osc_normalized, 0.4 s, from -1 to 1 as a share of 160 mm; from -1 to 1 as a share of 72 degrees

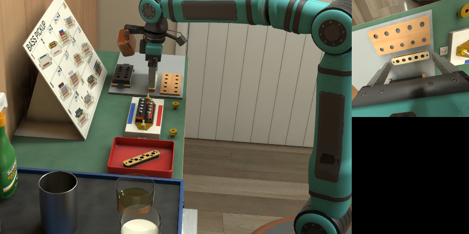R 612 -281 43, 0 0 -100, -5 100 0, 110. Camera 448 1371 858, 4 -86 -50, -99 -9 7

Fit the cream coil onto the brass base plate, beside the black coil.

[-0.003, -0.001, -0.095, 0.000, 0.000, 0.000, -1.00]
